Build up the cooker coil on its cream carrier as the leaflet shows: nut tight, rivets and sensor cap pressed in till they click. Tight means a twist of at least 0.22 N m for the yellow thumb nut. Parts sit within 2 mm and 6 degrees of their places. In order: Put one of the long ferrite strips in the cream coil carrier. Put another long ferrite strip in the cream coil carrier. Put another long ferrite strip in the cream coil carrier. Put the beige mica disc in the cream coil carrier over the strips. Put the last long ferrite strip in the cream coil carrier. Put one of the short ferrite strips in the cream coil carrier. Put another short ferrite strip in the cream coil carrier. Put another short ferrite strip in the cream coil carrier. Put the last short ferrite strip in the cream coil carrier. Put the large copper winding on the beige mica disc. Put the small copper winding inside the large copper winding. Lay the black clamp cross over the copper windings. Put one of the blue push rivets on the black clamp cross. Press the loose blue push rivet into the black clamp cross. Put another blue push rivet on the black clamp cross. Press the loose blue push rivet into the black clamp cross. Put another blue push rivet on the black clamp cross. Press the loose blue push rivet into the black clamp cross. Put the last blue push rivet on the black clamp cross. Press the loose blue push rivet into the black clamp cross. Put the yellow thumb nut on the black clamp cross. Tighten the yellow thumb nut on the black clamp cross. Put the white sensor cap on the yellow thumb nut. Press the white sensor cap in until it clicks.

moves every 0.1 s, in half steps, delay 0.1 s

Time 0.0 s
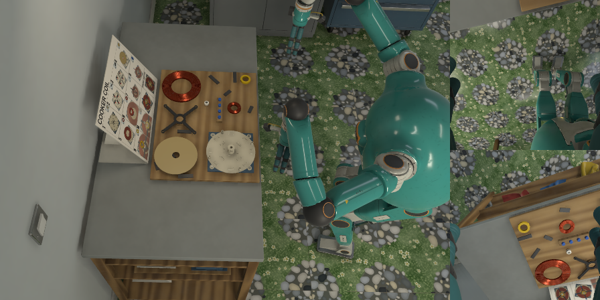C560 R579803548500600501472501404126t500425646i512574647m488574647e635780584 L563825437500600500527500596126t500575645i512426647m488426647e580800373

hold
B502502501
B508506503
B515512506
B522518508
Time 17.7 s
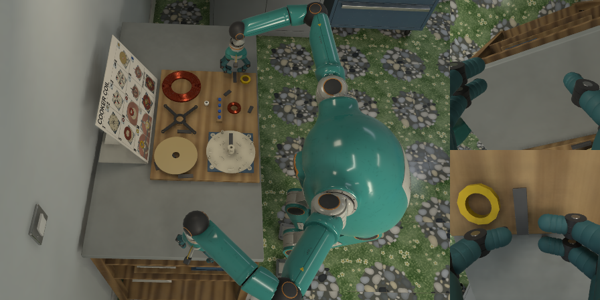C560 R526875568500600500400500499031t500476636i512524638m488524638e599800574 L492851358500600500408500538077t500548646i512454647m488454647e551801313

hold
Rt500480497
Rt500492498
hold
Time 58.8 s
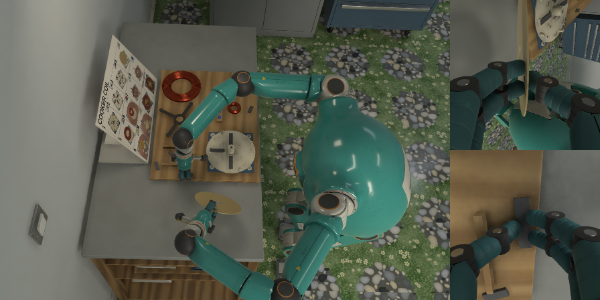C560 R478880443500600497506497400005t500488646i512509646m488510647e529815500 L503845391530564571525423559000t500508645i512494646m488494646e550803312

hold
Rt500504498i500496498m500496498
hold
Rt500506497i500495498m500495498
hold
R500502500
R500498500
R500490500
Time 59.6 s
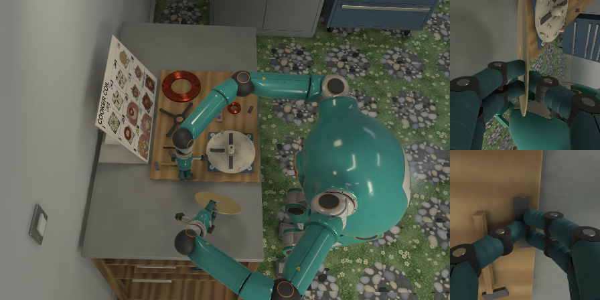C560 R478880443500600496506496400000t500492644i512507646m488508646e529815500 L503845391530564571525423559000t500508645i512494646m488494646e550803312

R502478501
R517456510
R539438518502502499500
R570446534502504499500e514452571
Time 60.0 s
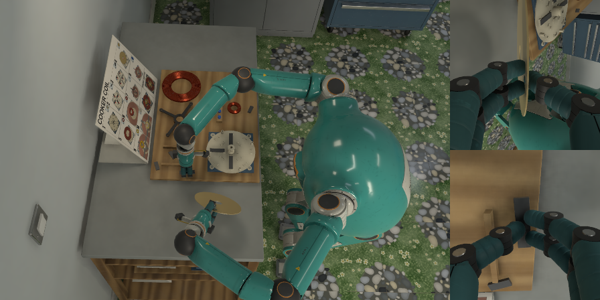C560 R481873445500600497506497400000t500492644i512507646m488507646e529812502 L503845391530564571525423559000t500508645i512494646m488494646e550803312

R597464547502504499500
R610480555501504498500
R616490556501504498500
R619500557501506498500e540480586
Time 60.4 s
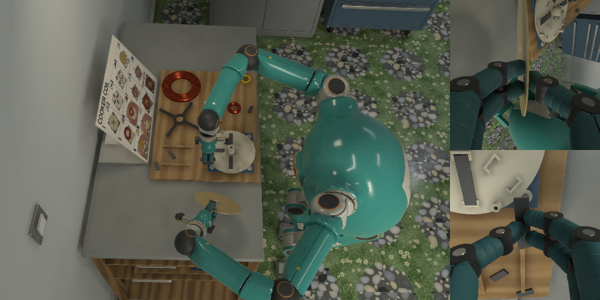C560 R502866455499600498503498400000t500492644i512507646m488507646e534804521 L503845391530564571525423559000t500508645i512494646m488494646e550803312

R619506557
R613516552501504498500
R602528549503504497500
R570538534503504497500
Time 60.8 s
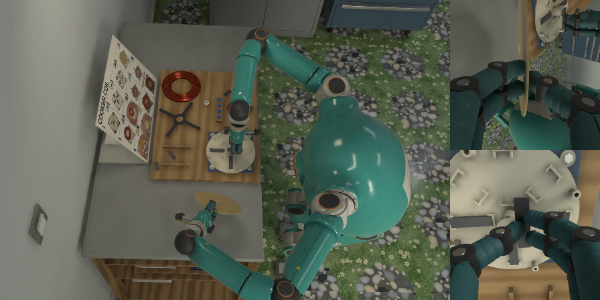C560 R527868466499600499500499400000t500492644i512507646m488507646e543801538 L503845391530564571525423559000t500508645i512494646m488494646e550803313

R536546517501504496500
R514532504
hold
hold
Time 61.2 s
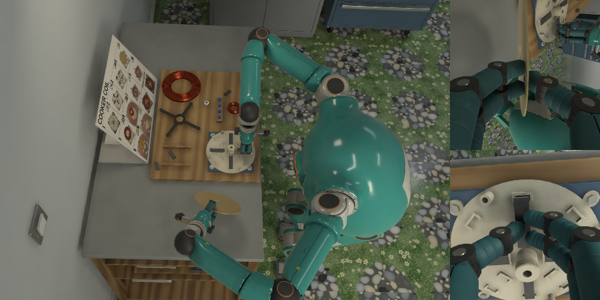C560 R534876470500600499497499400000t500492644i512507646m488507646e546805543 L503845391530564571525423559000t500508645i512494646m488494646e550803313

R500500500
hold
R498502499
R498504499
R498506499 Lt500486492i500507497m500507497
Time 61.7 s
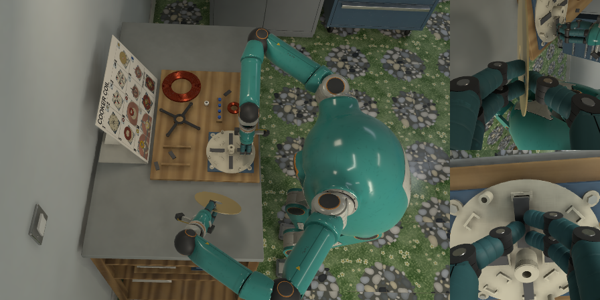C560 R534876470501600500498500400000t500492644i512507646m488507646e545805543 L503845391530564571525423559000t500508645i512494646m488494646e550803313

hold
R500506500e498494494
R500508500e499494496
R500506500e499500496
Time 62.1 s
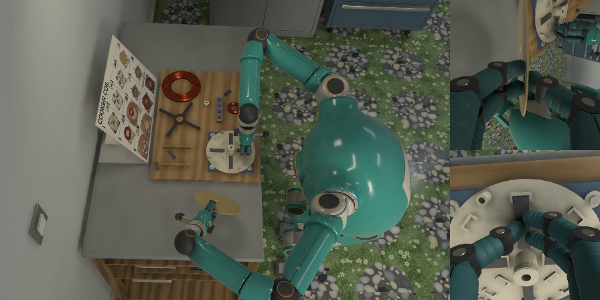C560 R534877470501600500498500400000t500492644i512505645m488507645e545805543 L503845391530564571525423559000t500507645i512494646m488494646e550803313

R500500500e500502500
hold
hold
hold
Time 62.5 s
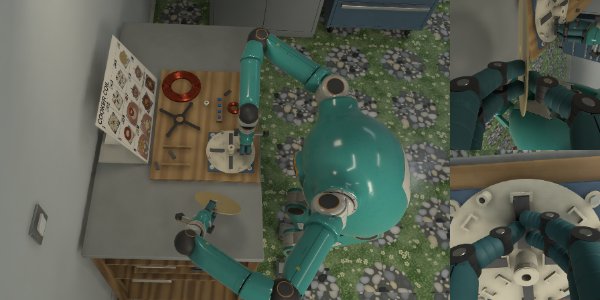C560 R534877470501600500498500400000t500492644i512503644m488507646e545805543 L503845391530564571525423559000t500507645i512494646m488494646e550803313

L500500500
hold
R500500500500498500500
hold
R502502499500498500500
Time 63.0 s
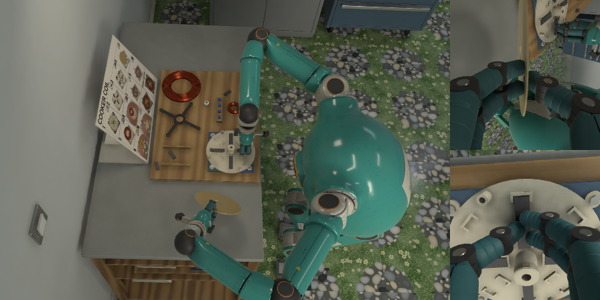C560 R534877470501600500498500400000t500492644i512503644m488508646e545805543 L503845391530564571525423559000t500507645i512494646m488494646e550803313

R502504499
R500506500
R500500500
hold
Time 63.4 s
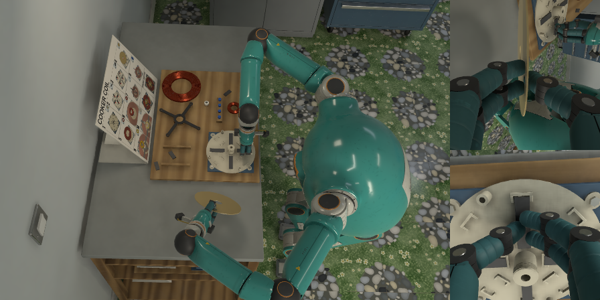C560 R534877470500600500499500400000t500492644i512503644m488507645e545805543 L503845391530564571525423559000t500507645i512494646m488494646e550803313

hold
Rt500505498
hold
hold
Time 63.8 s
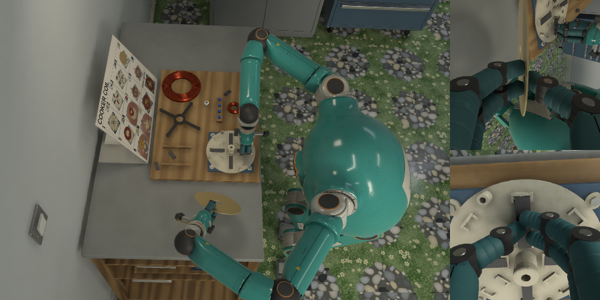C560 R534877470501600500499500400000t500492644i512503644m488508646e545805543 L503845391530564571525423559000t500507645i512494646m488494646e550803313

hold
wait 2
R500502500
hold
R500502500
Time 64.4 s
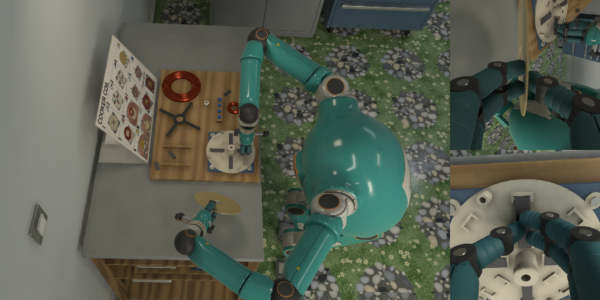C560 R534877470501600500499500400000t500492644i512503644m488508646e545805543 L503845391530564571525423559000t500507645i512494646m488494646e550803313

hold
hold
hold
Rt500503499i500501501m500497499
Rt500498501i500506502m500502500
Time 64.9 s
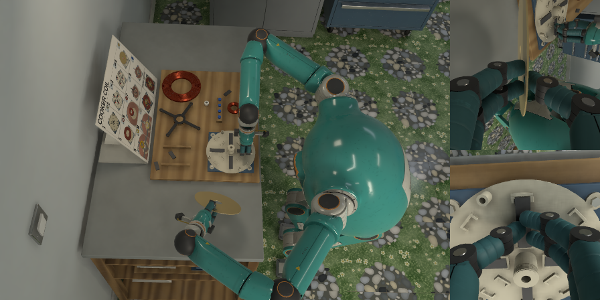C560 R534877470501600500499500400000t500492644i512503644m488508646e545805543 L503845391530564571525423559000t500507645i512494646m488494646e550803313

Rt500493501i500510502m500506500
Rt500492502i500510502m500507501
Rt500494501i500508501
hold
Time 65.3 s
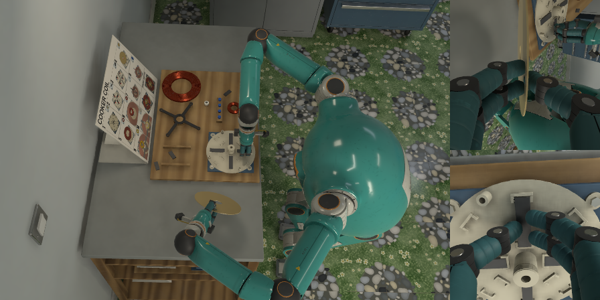C560 R534877470501600500499500400007t500487645i512511646m488512646e545805543 L503845391530564571525423559000t500507645i512494646m488494646e550803313

Rm500501500
hold
hold
R500488500t500496500i500503500m500503500
R499476504500498500500
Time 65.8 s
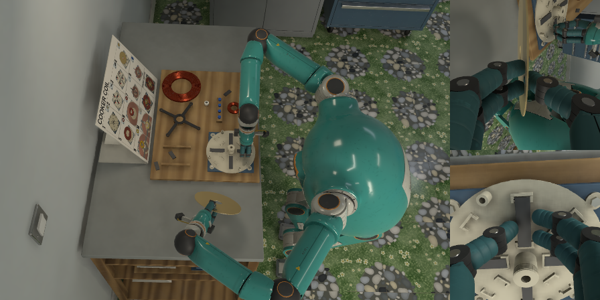C560 R534877470501600500499500400013t500485646i512515646m488515647e545805543 L503845391530564571525423559000t500507645i512494646m488494646e550803313

R495462524500488500500m500503500
R488454551501478502500
R480462583501474502500
R475478607500472500500
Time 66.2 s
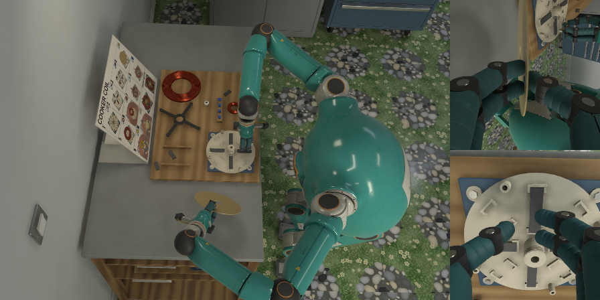C560 R532870475500600500508500400019t500481646i512518647m488518647e550801548 L503845391530564571525423559000t500507645i512494646m488494646e550803313

R473490621500470500500
R473496622500468500500e586496560
R471500621500470500500e578494546
R471502621501470502500e574498539
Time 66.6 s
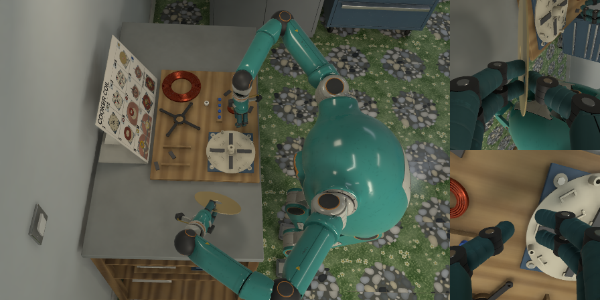C560 R527866501500600499530499405020t500481646i512518647m488518647e569800563 L503845391530564571525423559000t500507645i512494646m488494646e550803313

R471504623502468501500e560502528
R471506621502468501500e550502521
R473518614501470502500e540504515
R477530600501470502500
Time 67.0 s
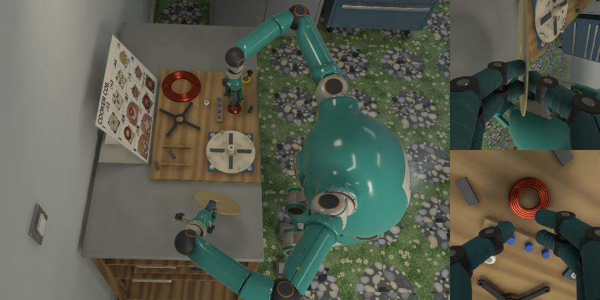C560 R521867528501600500551499414020t500481646i512518647m488518647e583800570 L503845391530564571525423559000t500507645i512494646m488494646e550803312

R486542565502470501500
R494544529502472501500
R498528507501482502500
R498510501
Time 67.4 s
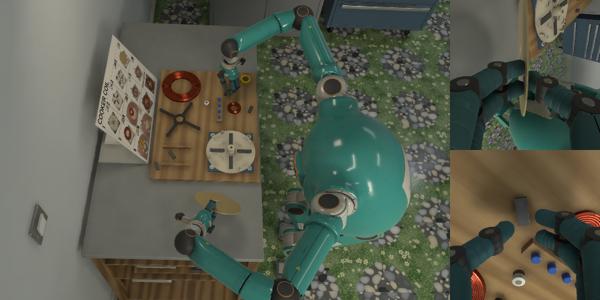C560 R518875544501600500569500427020t500481646i512518647m488518647e586803571 L503845391530564571525423559000t500507645i512494646m488494646e550803313

hold
hold
R503506503
R506514505
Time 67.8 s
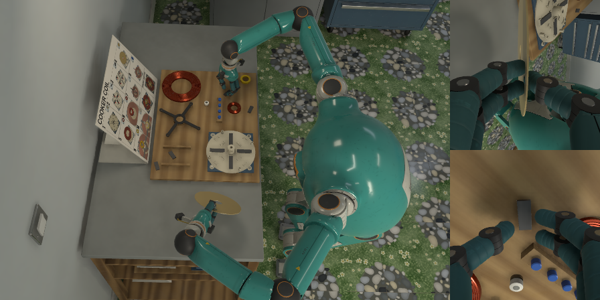C560 R518877544500600500571500429020t500481646i512518647m488518647e586803572 L503845391530564571525423559000t500507645i512494646m488494646e550803313

R505520503
R502522499
R500514500
hold
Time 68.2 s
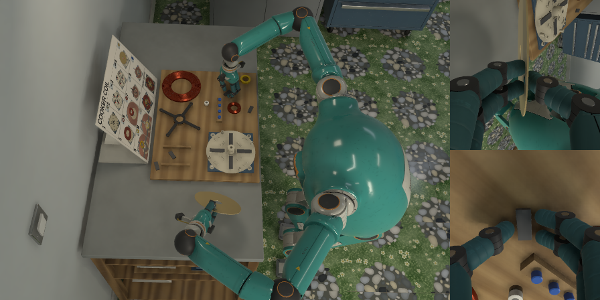C560 R518881545500600500571500429020t500481645i512518647m488518647e586804572 L503845391530564571525423559000t500507645i512494646m488494646e550803313

R500502500499500498500
hold
hold
Rt500504500i500496500m500496500
Ri500495500m500495500
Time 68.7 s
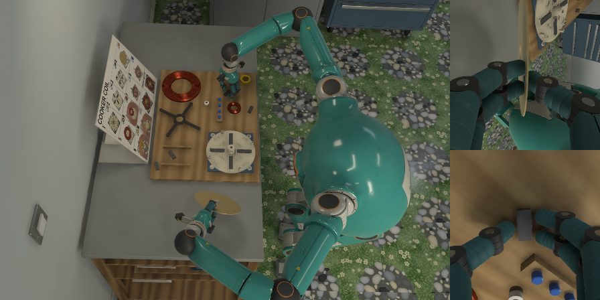C560 R518881545500600500571500429019t500481645i512518647m488518647e586804572 L503845391530564571525423559000t500507645i512494646m488494646e550803313

Rt500505500m500495500
R502504499t500505500i500495500m500495500
Rt500506500i500495500m500495500
Rt500506500i500495500m500495500
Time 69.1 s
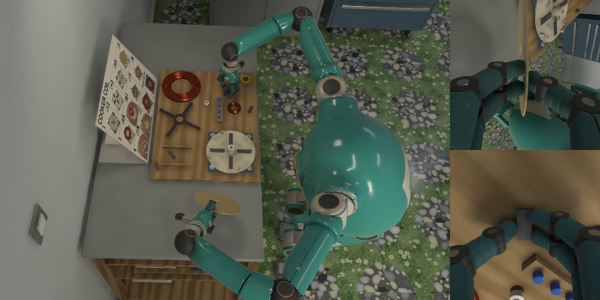C560 R518881545500600500571500429012t500483646i512512647m488512647e586804572 L503845391530564571525423559000t500507645i512494646m488494646e550803313

Rt500507499i500495500m500495500
Rt500503499i500497500m500497500
Rt500506497i500497498m500497498
Rt500509497i500496498m500496498
Rt500509497
Rt500509497
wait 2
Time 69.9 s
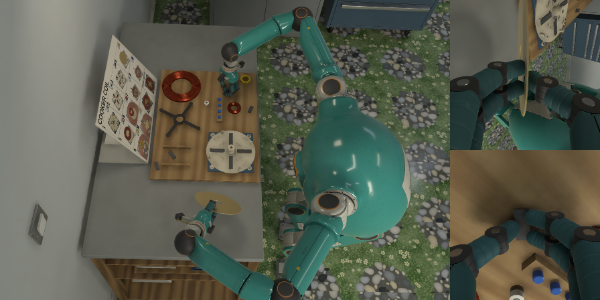C560 R518881545500600500571500429006t500486646i512509646m488509646e586804572 L503845391530564571525423559000t500507645i512494646m488494646e550803313

R502502499
R502498499
R502490499
R503482495i500497499m500497499
R505462476t500504498
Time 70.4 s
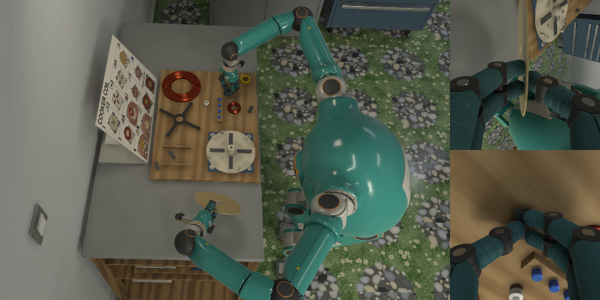C560 R519879545501600500571500429000t500491644i512507646m488507646e586804572 L503845391530564571525423559000t500507645i512494646m488494646e550803313

R510448449t500505498i500496498m500496498
R519456415500502500500t500506498i500495498m500495498
R526474388e464492485
R531488376e450494479
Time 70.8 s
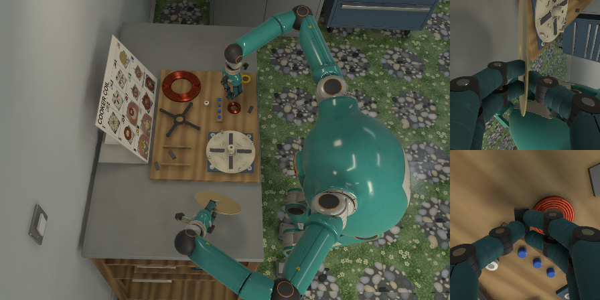C560 R522870530500600500570500429000t500491645i512507646m488507646e585802571 L503845391530564571525423559000t500507645i512494646m488494646e550803313

R530496375499502498500t500506497e438496472
R531502376
R529502377
R528506381
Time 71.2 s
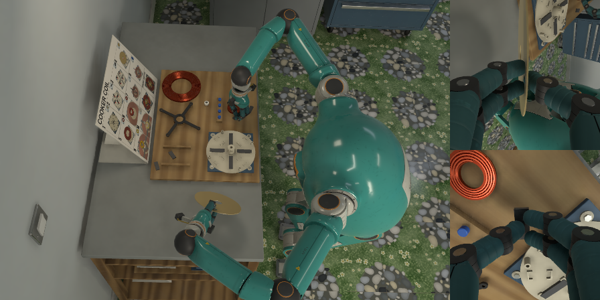C560 R528869499500600501570500428000t500491645i512507646m488507646e567802562 L503845391530564571525423559000t500507645i512494646m488494646e550803313

R527512392499502498500
R519524424
R510532457498502501500e466512470
R505524482
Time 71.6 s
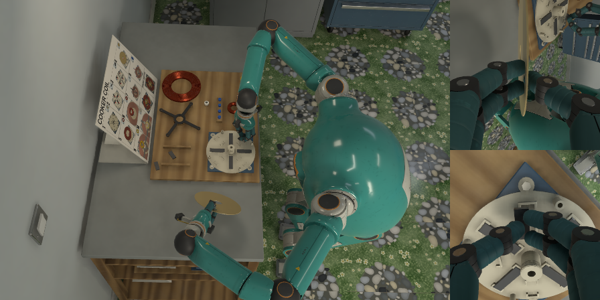C560 R532873482501600501569500427000t500491645i512507646m488507646e555804553 L503845391530564571525423559000t500507645i512493646m488494646e550803313

hold
hold
hold
R499500502500498500500
R499502504500496500500
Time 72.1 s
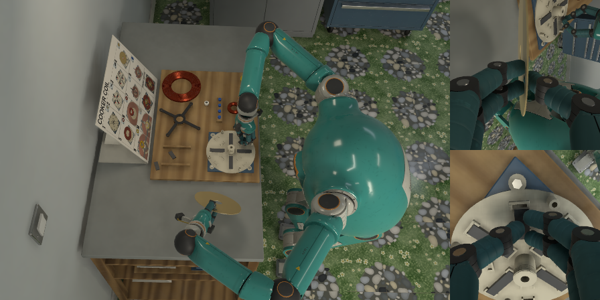C560 R533875481500600500568500427000t500491645i512507646m488507646e553805552 L503845391530564571525423559000t500507645i512493646m488494646e550803313

R499504504500496500500
R501504502
R500506500
R500508500
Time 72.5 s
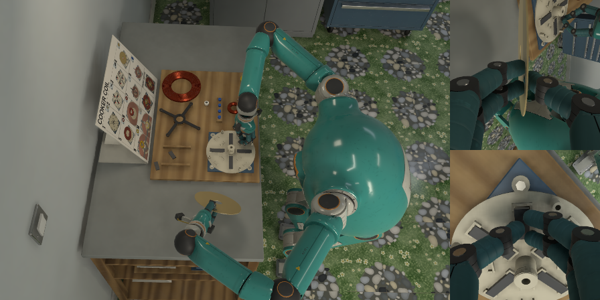C560 R532876481500600500570500429000t500491645i512507646m488507646e553806552 L503845391530564571525423559000t500507645i512493646m488494646e550803313

R500508500
hold
hold
hold
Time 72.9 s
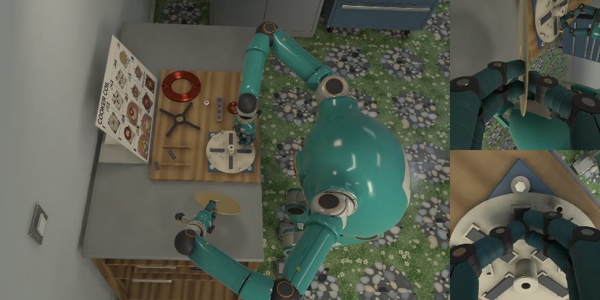C560 R532877481500600500570500429000t500491645i512507646m488507646e553806552 L503845391530564571525423559000t500507645i512493646m488494646e550803313

Rt500505497i500496498m500497498
Rt500500499i500501499m500501499
Rt500495500i500506500m500506500
Rt500494501i500508501m500508501
Rt500494501
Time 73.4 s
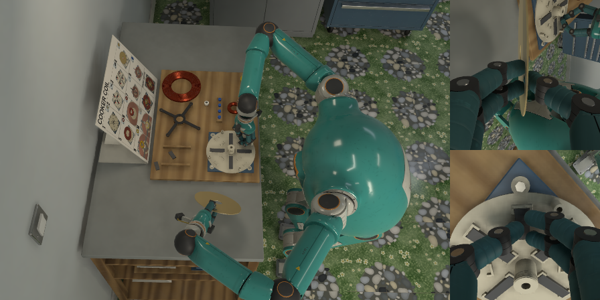C560 R532877481500600500570500429003t500489644i512509645m488509645e553806552 L503845391530564571525423559000t500507645i512493646m488494646e550803313

Rm500504501
Rt500498501
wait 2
R500488500t500497500i500504500m500504500
R501476504500498500500
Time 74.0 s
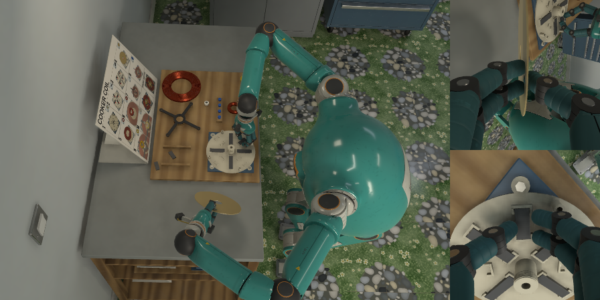C560 R532877481500600500570500429013t500484646i512514647m488514647e553806552 L503845391530564571525423559000t500507645i512493646m488494646e550803313

R505470524500492500500i500503500
R510472549500484500500
R516480577500480500500
R520490598500480500500
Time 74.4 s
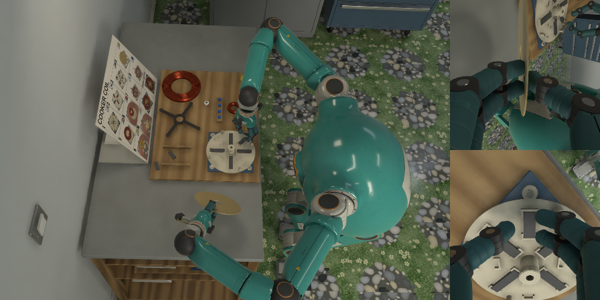C560 R534871487500600500574500433019t500481646i512518647m488518647e559803557 L503845391530564571525423559000t500507645i512493646m488494646e550803313

R523496606500480500500
R524502603500480500500
R522508598500478500500
R517516587500478500500
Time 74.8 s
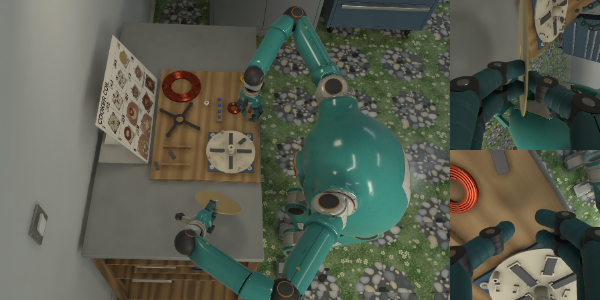C560 R539870509500600500584500445020t500481646i512518647m488518647e582801570 L503845391530564571525423559000t500507645i512493646m488494646e550803313

R511526557500478500500
R506534527502480499500
R503524510502488501500
hold
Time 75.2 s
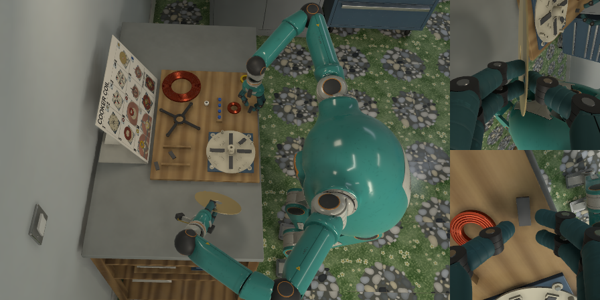C560 R542876523501600500592499460020t500481646i512518647m488518647e594801573 L503845391530564571525423559000t500507645i512493646m488494646e550803312

hold
hold
R500506500
R501514502498502499500
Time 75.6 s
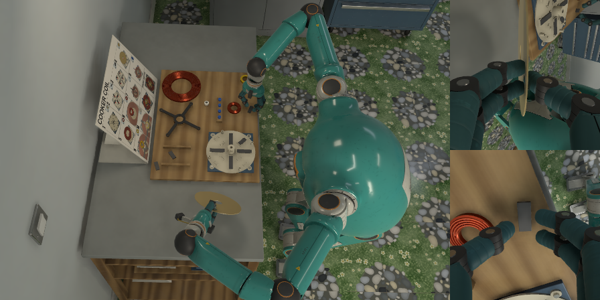C560 R542877523500600501592500461020t500481646i512518647m488518647e595801573 L503845391530564571525423559000t500507645i512493646m488494646e550803313

R501520504
R501522502
R500514500
hold
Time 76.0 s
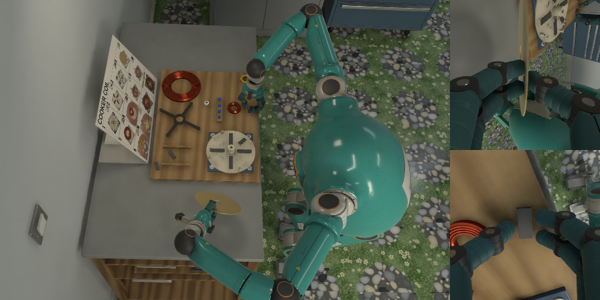C560 R542881524501600499592499461020t500481646i512518647m488518647e594802573 L503845391530564571525423559000t500507645i512493646m488494646e550803313

Rt500499500
hold
Rt500504500i500496500m500496500
Ri500495500m500495500
hold
Rt500505500i500495500m500495500
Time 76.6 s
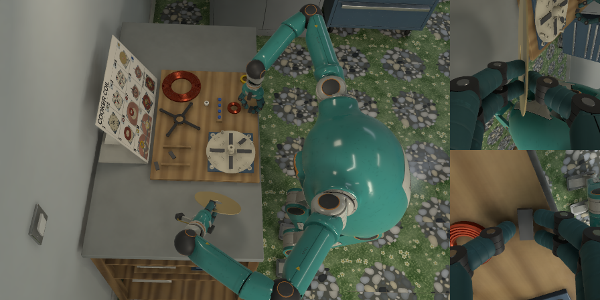C560 R542881524500600500592500461016t500482646i512515647m488516647e594802573 L503845391530564571525423559000t500507645i512493646m488494646e550803313

Rt500505500i500495500m500495500
Rt500506500i500495500m500495500
Rt500506499i500495500m500495500
Rt500503498i500499499m500499499
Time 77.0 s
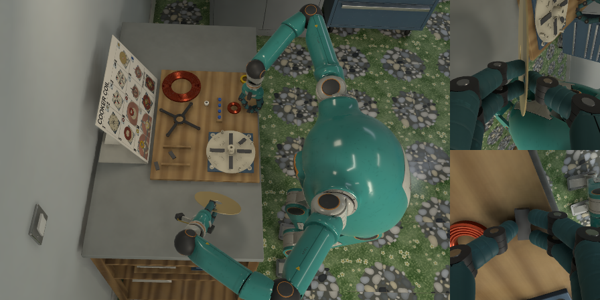C560 R542881524500600500592500461009t500485646i512511647m488511647e594802573 L503845391530564571525423559000t500507645i512493646m488494646e550803313

Rt500506497i500497498m500497498
Rt500507497i500496498m500496498
hold
Rm500497499
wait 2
R502502499
R502500499
hold
R502500499m500497499
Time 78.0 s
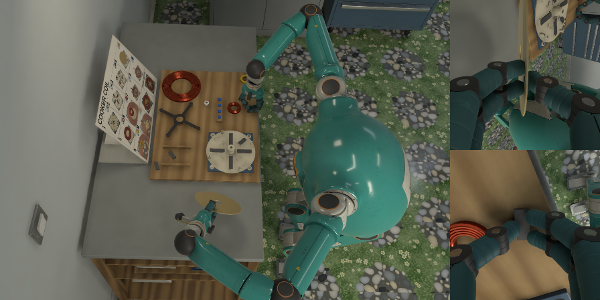C560 R542881524500600500592500461004t500487645i512509646m488509646e594802573 L503845391530564571525423559000t500507645i512493646m488494646e550803313

Rt500503499i500497499m500497499
R500498500t500504499i500497499
R500492500t500505498i500496499m500497499
R499480498t500505498
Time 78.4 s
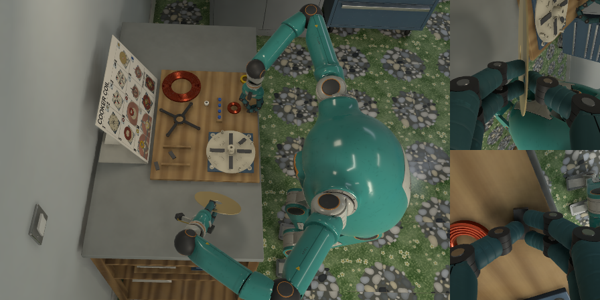C560 R542880524501600500592499461000t500491644i512507646m488507645e594802573 L503845391530564571525423559000t500507645i512493646m488494646e550803313

R494456485501506502500i500496498
R482440468502512499500e470486490
R467446437502516499500e429490479
R452460408500516500500e394500464
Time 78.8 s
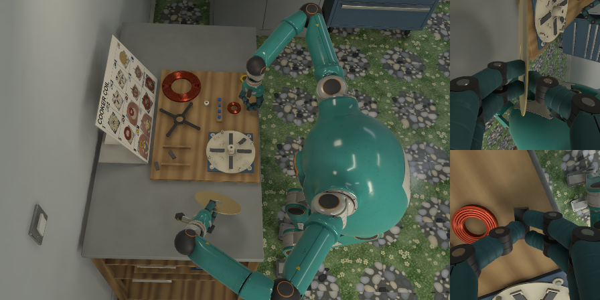C560 R540872520500600500590500457000t500491644i512507646m488507645e592800572 L503845391530564571525423559000t500507645i512493646m488494646e550803313

R446478393499516498500e377504449
R447492389499516498500
R447498389500516500500
R445500389501516502500
